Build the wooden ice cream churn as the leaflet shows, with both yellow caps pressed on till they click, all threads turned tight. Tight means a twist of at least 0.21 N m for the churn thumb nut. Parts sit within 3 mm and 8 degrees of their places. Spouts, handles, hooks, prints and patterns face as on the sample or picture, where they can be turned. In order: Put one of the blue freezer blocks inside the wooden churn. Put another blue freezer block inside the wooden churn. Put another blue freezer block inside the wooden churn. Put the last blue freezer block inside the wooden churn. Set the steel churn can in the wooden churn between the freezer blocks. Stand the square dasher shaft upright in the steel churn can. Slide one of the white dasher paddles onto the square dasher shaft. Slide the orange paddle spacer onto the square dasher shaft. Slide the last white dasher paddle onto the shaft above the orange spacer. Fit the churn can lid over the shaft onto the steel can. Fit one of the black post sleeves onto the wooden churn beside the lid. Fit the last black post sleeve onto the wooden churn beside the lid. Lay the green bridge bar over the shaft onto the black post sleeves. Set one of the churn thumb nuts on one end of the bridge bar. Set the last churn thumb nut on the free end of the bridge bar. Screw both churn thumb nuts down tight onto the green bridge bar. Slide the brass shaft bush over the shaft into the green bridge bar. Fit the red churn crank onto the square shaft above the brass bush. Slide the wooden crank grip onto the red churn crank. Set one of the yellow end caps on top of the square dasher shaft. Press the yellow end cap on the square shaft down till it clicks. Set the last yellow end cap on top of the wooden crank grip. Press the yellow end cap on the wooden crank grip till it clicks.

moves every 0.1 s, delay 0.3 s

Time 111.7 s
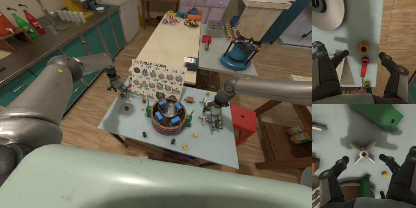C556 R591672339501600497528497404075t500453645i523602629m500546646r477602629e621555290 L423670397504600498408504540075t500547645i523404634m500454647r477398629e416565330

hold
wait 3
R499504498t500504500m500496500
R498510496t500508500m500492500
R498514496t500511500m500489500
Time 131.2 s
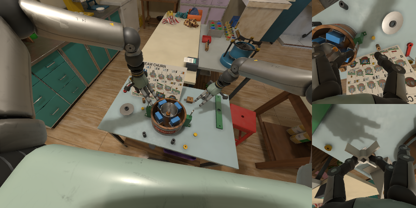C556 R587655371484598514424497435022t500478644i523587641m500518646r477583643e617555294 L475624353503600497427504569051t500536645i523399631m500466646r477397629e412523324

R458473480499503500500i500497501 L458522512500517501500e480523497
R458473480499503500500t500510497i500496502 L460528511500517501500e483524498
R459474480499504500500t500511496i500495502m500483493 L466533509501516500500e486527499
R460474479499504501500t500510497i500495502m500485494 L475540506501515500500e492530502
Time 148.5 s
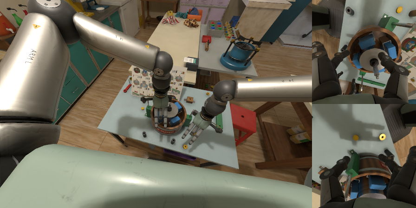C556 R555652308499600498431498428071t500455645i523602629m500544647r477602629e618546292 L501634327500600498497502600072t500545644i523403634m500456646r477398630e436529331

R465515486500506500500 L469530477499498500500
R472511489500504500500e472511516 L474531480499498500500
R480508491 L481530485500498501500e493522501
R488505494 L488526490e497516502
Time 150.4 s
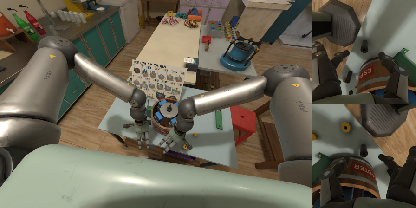C556 R527665297497600498419496441071t500455645i523602629m500544647r477602629e592559310 L478664309501600496489504599072t500545644i523402633m500456646r477397629e422551332

hold
R499506499t500503500m500497500 L500505499t500496500m500504500
R498512500t500507500m500493500 L500512499500501500500t500493500m500507500
R499517500t500510500m500490500 L501517499t500489500m500510500
R500518500t500512500m500489500 L501519499t500488500m500511500
R500515498t500512500m500488500 L500516499t500488500m500512500
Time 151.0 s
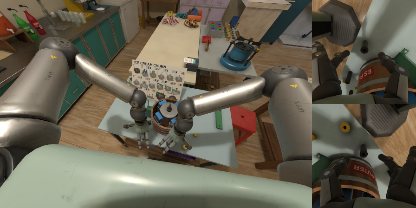C556 R526667297497600498419496441069t500456645i523602629m500543647r477602629e592560310 L478666309500600496489504599069t500544644i523402633m500458646r477397629e422552333

R500510499t500512500m500488500 L499511499t500489500m500512500e499512499
R500505499t500512500m500488500 Lt500489500m500511500e497508499
R501501499t500512500m500488500 L500501499t500489500m500511500
Rt500507500m500495500 Lt500489500m500511500
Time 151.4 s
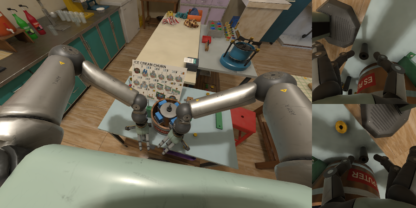C556 R526674297497600498419496441044t500468645i523602629m500530647r477602629e591566310 L478673309500600496490504599043t500532645i523402633m500470646r477397629e423558333

Rt500508498i500498501m500490497r500498501 Lt500497500i500496496m500505499r500501501
Rt500502500i500501500m500498500r500501500 Lt500490497i500498498m500515495r500505504
Rt500502499m500498499 Lt500483492i500501501m500526487r500506505
Rt500511496i500498502m500485494r500498502 Lt500478490i500503503m500531483r500506505
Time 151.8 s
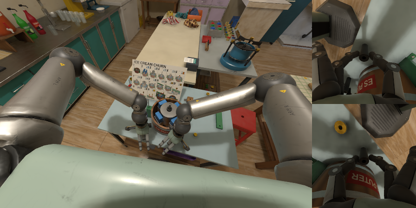C556 R526674297497600498419496441022t500479645i523602629m500519647r477602629e591567310 L478674309501600496490504599020t500520645i523402633m500483647r477397629e422559333

Rt500519492i500494505m500473487r500494505 L500498499i500505503m500530484r500506505
R500496499t500523489i500494505m500468483r500494505 L500496499t500478491i500505504m500531484r500506505e497502499
R500491499t500522490i500494505r500494505 L500492499i500506504r500507505e493501499
R499484499i500494505r500494505 L500484499t500479491i500507504r500507504
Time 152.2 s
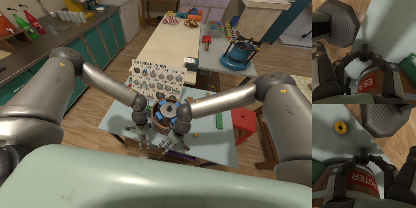C556 R526674297497600498419496441017t500481645i523601630m500516646r477601630e591567310 L478674309501600496489504599016t500519644i523405636m500485645r477403634e422559332

R499477499499499500500i500493505r500493505 L500476499i500504503r500506504
R500468500i500493504m500468483r500493504 L501468500500501500500i500504502r500506504
R502463501500498500500i500493504r500493504 L500462500i500504502r500507504
R504458505500497500500i500493504r500493504 L501457503500502500500i500501500r500503502
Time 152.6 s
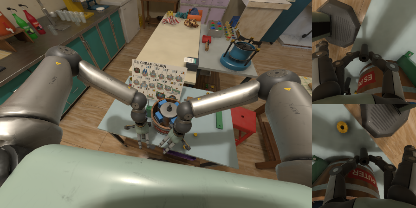C556 R526669297497600498420496441016t500483644i523594636m500516646r477594636e592564310 L478668309501600496490504599016t500518644i523413641m500485646r477412640e421558332

R507455508500497500500i500493504r500493504e514464493 L502454506i500502501r500501500
R511456512500497500500i500493504r500493504e517462489 L503454512499502500500i500503502r500501500
R514458517500497500500e519466485 L504455517499503500500e495464492
R518460521500497500500e521471483 L505458524500503500500i500502501r500503501e498461490
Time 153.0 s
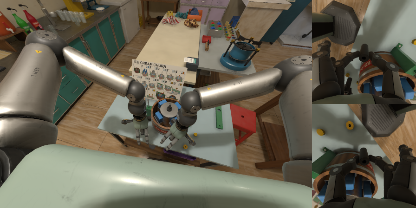C556 R528652299497600497422496438016t500483644i523585641m500516646r477585641e595553309 L478651311501600496492504600016t500518644i523416642m500485646r477417643e418547331

R521463525500497500500e518469481 L506462529500503500500
R523467527500497500500e515468480 L506467534500503500500i500499499r500504502
R523470529500497500500e514473481 L506470537500503500500i500501500
R524472529500497500500e513482483 L506473539
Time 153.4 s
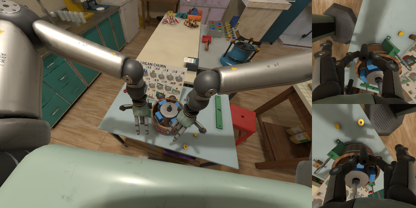C556 R535635307497600497425496434016t500483644i523580645m500516646r477580645e603538303 L480633320501600496496504600016t500518644i523419644m500485646r477419644e415531328

R525474529500497500500e510486486 L507476538500502500500
R523480526500498500500e503482489 L506482535i500503501
R520486522500498499500e500483492 L505489530501501500500
R514494517e499493497 L503496522
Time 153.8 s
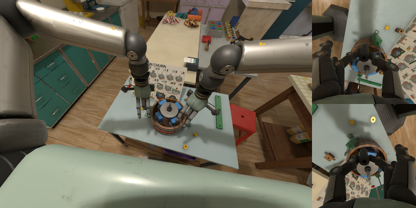C556 R545622320497600497428496431016t500483644i523579645m500516646r477580645e610526295 L483620336501600495499505600016t500518644i523420644m500485646r477422645e415523325

R508502510e500501501 L501502513
R504505504 L500506506
R501505500 L500506501
R499503499501500500500
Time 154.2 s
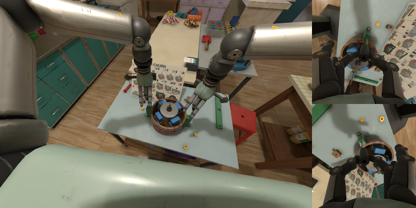C556 R553617329497600496430495429016t500483644i523579645m500516646r477580645e611520290 L485616348500600495501505600016t500518644i523423645m500485646r477422645e420520325

L500500498
hold
hold
R500499499
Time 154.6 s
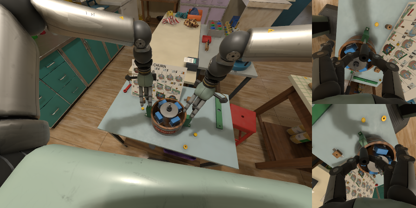C556 R553619330497600497430496429016t500483644i523579645m500516646r477580645e611521291 L485618349500600496501504600016t500518644i523423645m500485646r477422645e421521326

hold
hold
L499499499
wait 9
R499499498
hold
R499499499
hold
L499500498
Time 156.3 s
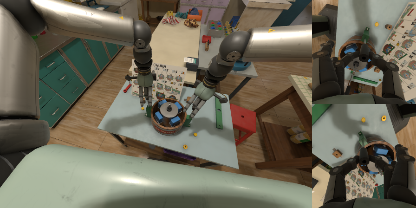C556 R553619330497600497430496429016t500483644i523579645m500516646r477580645e611521291 L485618349500600496501504600016t500518644i523423645m500485646r477422645e421522326

R499502498499500500500 L499502498
R499505498 L499505498
R500505498 L499505498
R500504499500500499500 L499504499
R500504499 L499503499
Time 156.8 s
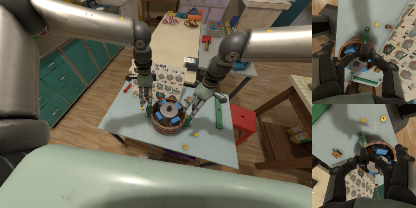C556 R553620330497600496430495429016t500483644i523579645m500516646r477580645e611522291 L485619349500600496501504600016t500518644i523423645m500485646r477422645e420522326

R499505499 L499505499
R499508499 L500509498
R500513499 L500513498
R500519499 L499519499
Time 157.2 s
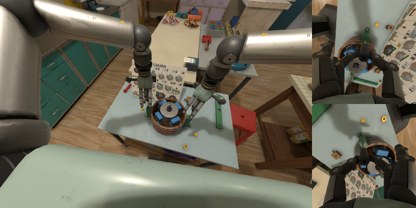C556 R553622330498600496430496429016t500483644i523579645m500516646r477580645e610523292 L485621349500600496501504600016t500518644i523423645m500485646r477422645e420523326

R500523499 L499523499
R500527499 L499530499
R499525499e496513508 L499527499
R499522498e496511507 L499523498501501500500
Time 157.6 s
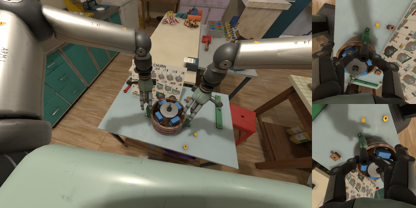C556 R553629330498600496430496429016t500483644i523579645m500516645r477580645e610526295 L485628349501600496501504600015t500518644i523423645m500484646r477422645e421526328

R500519498 L499519497
R500513499 L499513498
R499509499 L499509499
L499504499
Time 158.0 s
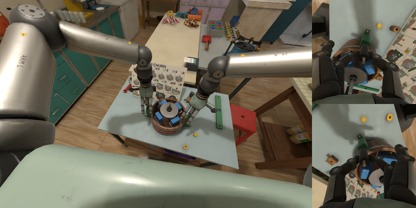C556 R553640329498600496430496429016t500483644i523579645m500516645r477579645e609532297 L485639349500600496502504600016t500518644i523423645m500484646r477422645e423533330

hold
R500500499
hold
Rt500516494i500499500m500475489r500499500 Lt500484493m500524488
